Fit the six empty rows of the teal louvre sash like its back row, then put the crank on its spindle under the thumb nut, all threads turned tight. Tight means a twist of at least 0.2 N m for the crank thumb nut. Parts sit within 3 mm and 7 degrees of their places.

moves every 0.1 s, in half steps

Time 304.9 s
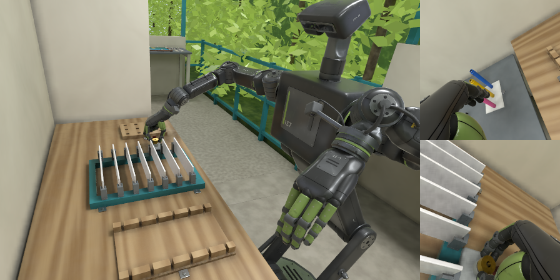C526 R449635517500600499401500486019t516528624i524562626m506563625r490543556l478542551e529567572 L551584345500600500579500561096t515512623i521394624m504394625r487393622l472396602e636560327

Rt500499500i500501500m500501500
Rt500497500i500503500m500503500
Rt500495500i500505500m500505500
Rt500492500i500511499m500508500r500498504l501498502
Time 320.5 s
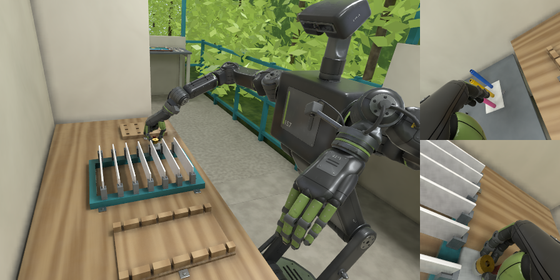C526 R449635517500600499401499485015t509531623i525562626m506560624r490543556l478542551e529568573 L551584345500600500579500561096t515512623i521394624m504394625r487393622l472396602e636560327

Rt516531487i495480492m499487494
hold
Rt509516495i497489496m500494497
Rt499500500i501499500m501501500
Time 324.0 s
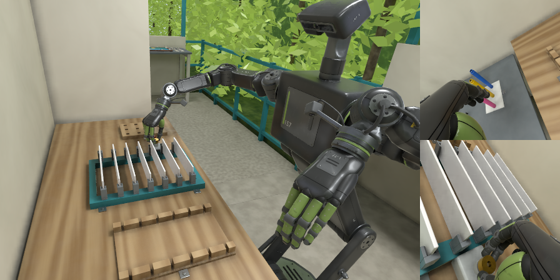C526 R450636517501600499447500415018t515530624i523563624m506564624r490541563l479539557e527570571 L551584345500600500579500561096t515512623i521394624m504394625r487393622l472396602e636560327

Rm499486494r500500497l501500497
Rt502524492i499489497m499489496
Rt502523492i499490497r500500497
Rt502526490i498488496m500488495r500501497l500500498
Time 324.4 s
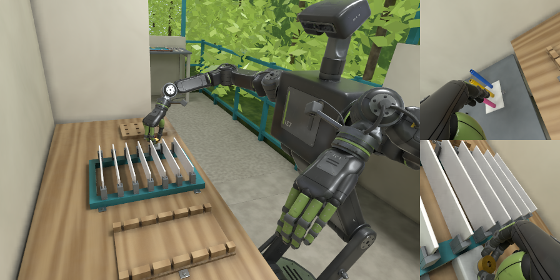C526 R450635517501600499447500415018t515530624i524562625m505564624r490540560l479539555e527570571 L551584345500600500579500561096t515512623i521394624m504394625r487393622l472396602e636560327

Rt502525491i498489496l500500498
R500500500500508500500t502523492i498490497m500489496r500501497l500501498
R497500501500524500500t502526490i498488496m500488495
R497500501501536498500t503529488i498487495m500486494r499501498l500501499
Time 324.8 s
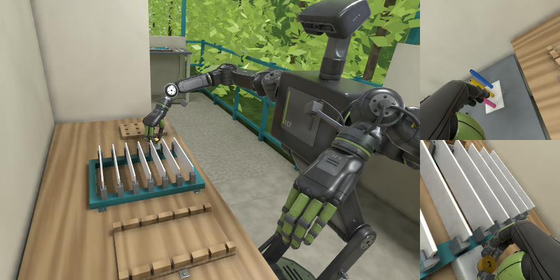C526 R450635517501600499441500420018t515530624i524562625m506564624r490542557l479540552e528569571 L551584345500600500579500561096t515512623i521394624m504394625r487393622l472396602e636560327

R499500502500540500500t503531487i498486495l500501499
R498500503500540500500m499485493r499501499
R497500505502540501500t506531488i498488496l500501499
R497500505502540501500
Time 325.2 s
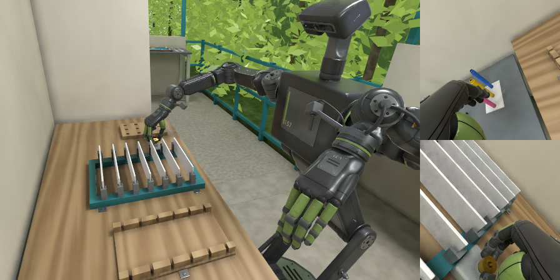C526 R450635516501600499420500440017t511530623i525561624m506564624r490542556l478541551e530567573 L551584345500600500579500561096t515512623i521394624m504394625r487393622l472396602e636560327

R497500505500540500500
R497500505500540500500t510530487r500501500
R497500505503542499500
R497500505503534499500t513530488i496488495m500484493
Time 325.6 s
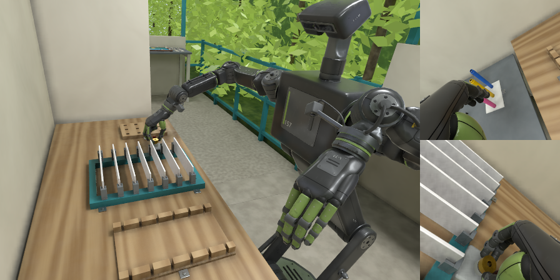C526 R450635516501600499406500465016t508531623i525560624m506564624r490543556l478542551e530567573 L551584345500600500579500561096t515512623i521394624m504394625r487393622l472396602e636560327

hold
R497500505500506500500t516530487
R498500506
hold
